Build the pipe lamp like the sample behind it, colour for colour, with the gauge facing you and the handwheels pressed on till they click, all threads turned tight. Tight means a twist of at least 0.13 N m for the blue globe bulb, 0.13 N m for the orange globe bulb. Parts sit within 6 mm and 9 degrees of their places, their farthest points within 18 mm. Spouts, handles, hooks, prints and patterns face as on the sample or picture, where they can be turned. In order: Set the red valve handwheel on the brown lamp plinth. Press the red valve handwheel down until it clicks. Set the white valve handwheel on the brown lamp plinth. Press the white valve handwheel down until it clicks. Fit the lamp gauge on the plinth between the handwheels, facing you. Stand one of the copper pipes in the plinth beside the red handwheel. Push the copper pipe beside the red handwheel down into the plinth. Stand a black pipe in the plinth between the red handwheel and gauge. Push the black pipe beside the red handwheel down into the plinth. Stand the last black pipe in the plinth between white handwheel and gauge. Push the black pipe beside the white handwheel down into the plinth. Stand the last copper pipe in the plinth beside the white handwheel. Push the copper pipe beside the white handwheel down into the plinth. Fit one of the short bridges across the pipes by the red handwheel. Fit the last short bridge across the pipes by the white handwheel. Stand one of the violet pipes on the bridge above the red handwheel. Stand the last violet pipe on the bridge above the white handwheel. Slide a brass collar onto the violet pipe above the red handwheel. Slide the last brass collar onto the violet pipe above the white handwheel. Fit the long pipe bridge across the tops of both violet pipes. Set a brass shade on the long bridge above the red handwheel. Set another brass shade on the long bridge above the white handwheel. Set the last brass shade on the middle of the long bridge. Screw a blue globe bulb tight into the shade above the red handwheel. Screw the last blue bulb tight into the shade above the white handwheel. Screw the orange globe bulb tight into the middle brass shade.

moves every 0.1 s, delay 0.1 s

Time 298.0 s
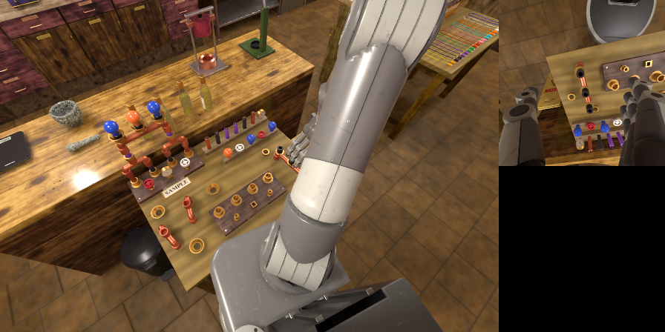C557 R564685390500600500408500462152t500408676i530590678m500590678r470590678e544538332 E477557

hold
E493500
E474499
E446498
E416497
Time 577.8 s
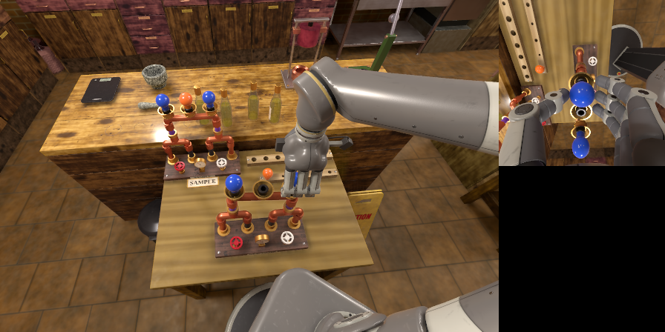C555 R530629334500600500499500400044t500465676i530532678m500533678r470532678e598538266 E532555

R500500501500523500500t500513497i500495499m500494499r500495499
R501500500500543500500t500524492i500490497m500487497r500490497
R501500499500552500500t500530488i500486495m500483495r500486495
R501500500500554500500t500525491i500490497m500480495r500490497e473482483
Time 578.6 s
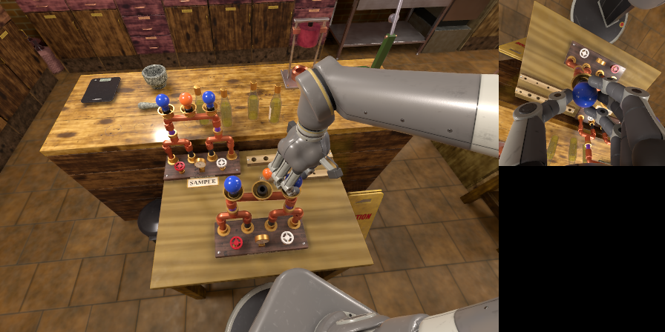C555 R531629334500600499404499472040t500472675i530519676m500536678r470516675e578526255 E532555

R499501499501554499500t500508498i500504501m500486498r500506502
R499501499500553499500t500505498i500505501m500488498r500506502e466490487
R499501499500553500500t500504499
R499501499500553500500m500490499r500503501
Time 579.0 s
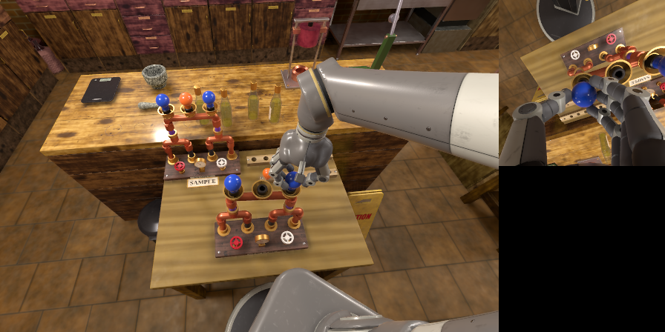C555 R531629334500600500415500553041t500470676i530523676m500535678r470522677e565522249 E532555

R499501499499552499500t500508498i500500501m500487498r500501500
R499501499499551499500t500512496i500498499m500486497r500498499e481497496
R499501499500549500500i500497499
R499501499500549500500t500512497r500498500
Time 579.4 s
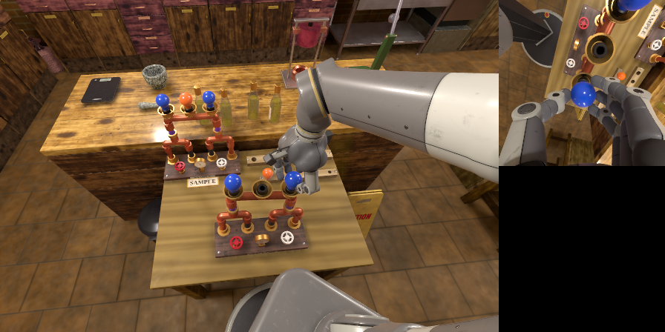C555 R530629334500600500470500595041t500469676i530523677m500534678r470523677e559521248 E532555

R499501499499548500500i500499500m500485497
R499501500499548500500e491499499
R499501500500548500500t500510497m500487498
R500501500500549500500t500509498i500501501m500488498r500501500
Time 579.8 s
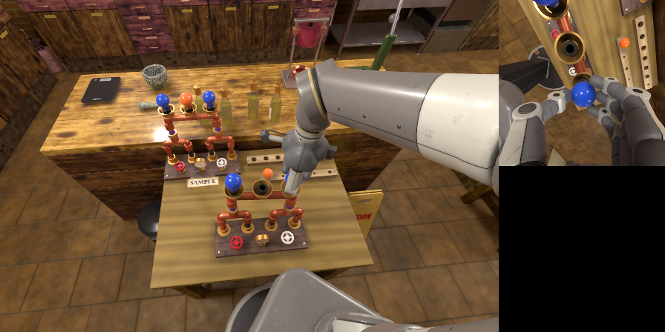C555 R530630334500600500544500590041t500470676i530521676m500535678r470522677e556521247 E532555

R500501500500549500500t500507498i500502501m500489498r500502500
R500501501500548500500t500506498
R501501501499548500500e491499500
R501501501499548500500i500501500m500488497
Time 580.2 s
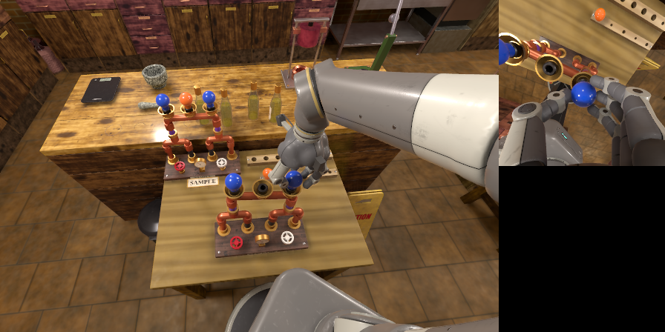C555 R530630335500600500594500535041t500470676i530523677m500535679r470523677e554521247 E532555

R501501501500548500500t500509498i500499500m500487498r500499500
R501500501500549500500t500511497m500486497
R501500501500549500500t500512497i500498499r500498500
R501501501500548500500
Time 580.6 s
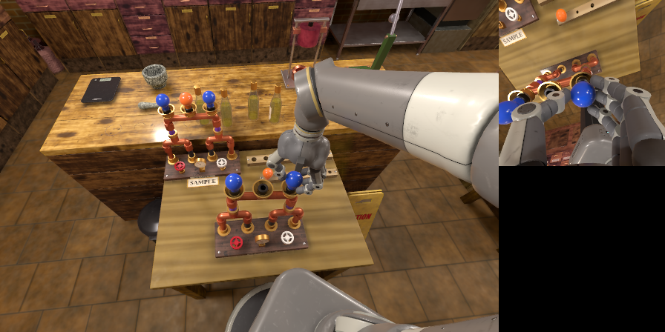C555 R530630335500600499592500462041t500469676i530522677m500534678r470523677e552521248 E532555

R502501501500548500500t500510498m500488498
R502501500500549500500t500509498i500501500m500489498r500501500e497500499
R502501500500549499500t500508498i500502501
R502501501500541499500t500506499i500503501m500489498r500502501
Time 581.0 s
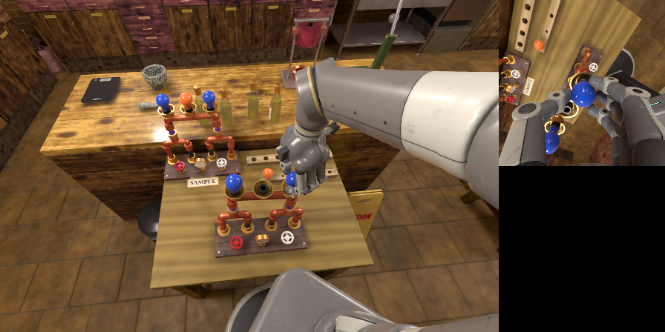C555 R530630335499600500541500409041t500470676i530521676m500535679r470522677e551521248 E532555

R501501501500521500500t500505499m500490498r500502501
R501500500
Rt500505499
Rr500501500
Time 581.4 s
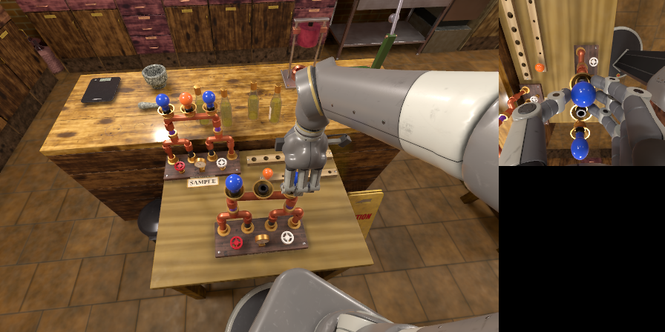C555 R530630335500600500504500400041t500470676i530524677m500535679r470524677e551520248 E532555

Rt500503499m500494499
R501501499t500501500m500499500r500499500
R501501498t500499500i500501500m500501500r500501500
R501501498t500497500i500503500m500503500r500502500
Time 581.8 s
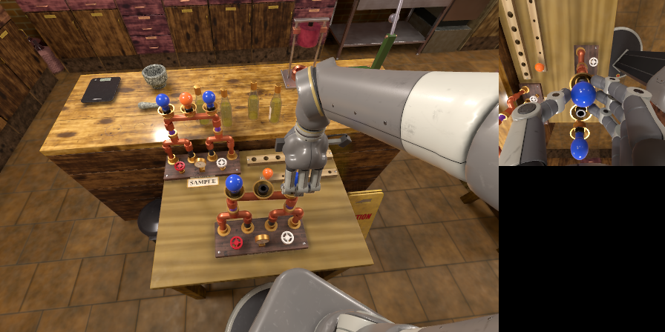C555 R530630335500600500504500400043t500469676i530524677m500536679r470524677e551520248 E532555

R501501498500492500500t500496500i500504500m500503500r500504500
R501500499500473500500t500493500i500509500m500506499r500509500
R500499500500458500500t500493500i500510501m500504500r500511501
R500500500500453500500i500509501m500500499e499499500
